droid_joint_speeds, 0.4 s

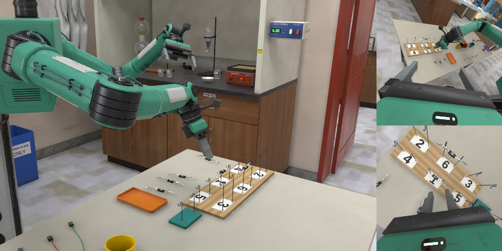R joints 74 57 -88 111 -127 78 59, 602 -318 118, 37 -16 -92, -3 -99 16, 30. L joints 55 27 -31 98 -81 83 -19, 600 54 361, -4 -87 -50, -96 -11 26, 110. Torso joints 671. Camera 253 -1374 560, 25 92 -30, 97 -25 1

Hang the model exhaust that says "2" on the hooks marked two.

[-0.10, -0.06, 0.06, 0.25, -0.08, 0.34, 0.91, 0.72, 0.00, 0.00, 0.00, 0.00, 0.00, 0.00, 0.00, 0.00, 0.000]
